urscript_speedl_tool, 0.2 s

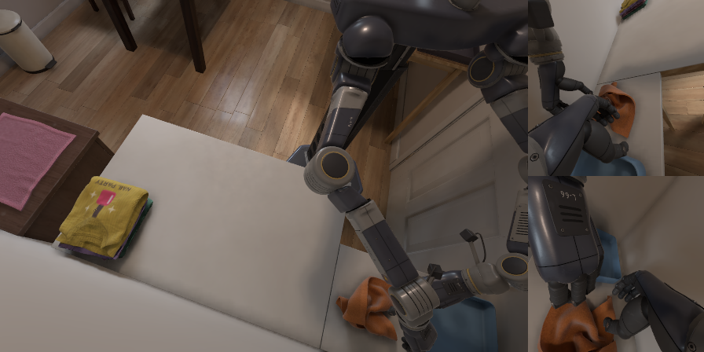R 422 728 -90, -1 100 1, 69 2 -72, 45, tips 15 17 124, 21 77 125, 4 77 125, -13 77 122, -27 79 110. L 499 742 6, 2 100 1, 95 -2 31, 45, tips 15 -17 124, 21 -77 125, 4 -77 125, -13 -77 122, -27 -79 109. Base. Camera 1615, 7 91 41, 100 -7 0

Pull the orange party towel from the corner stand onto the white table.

speedl(in_tool([-0.031, 0.110, 0.056, -0.04, 0.01, 0.47]), a=5) # right
rq_move(135) # right
set_thumb([0.000, 0.000, 0.000]) # right
set_index([0.000, 0.000, 0.000]) # right
set_middle([0.000, 0.000, 0.000]) # right
set_ring([0.000, 0.000, 0.000]) # right
set_little([0.000, 0.000, 0.000]) # right
speedl(in_tool([-0.038, -0.028, 0.044, 0.07, -0.01, -0.15]), a=5) # left
rq_move(135) # left
set_thumb([0.000, 0.000, 0.000]) # left
set_index([0.000, 0.000, 0.000]) # left
set_middle([0.000, 0.000, 0.000]) # left
set_ring([0.000, 0.000, 0.000]) # left
set_little([0.000, 0.000, 0.000]) # left
set_base([0.000, 0.000, 0.00])
